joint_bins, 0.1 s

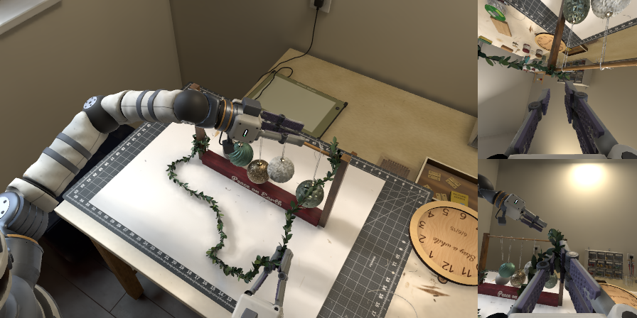R joints 66 26 130 99 25 1 24, 556 32 265, 58 74 34, 77 -64 8, 6. L joints 124 51 101 89 -114 -55 47, 637 256 362, 91 -16 -38, 9 97 -21, 26. Torso joints 403. Camera 408 -258 975, 13 61 -79, 98 -20 0

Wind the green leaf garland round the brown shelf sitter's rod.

133 128 128 131 128 137 127 0 131 131 124 133 129 131 100 56 127
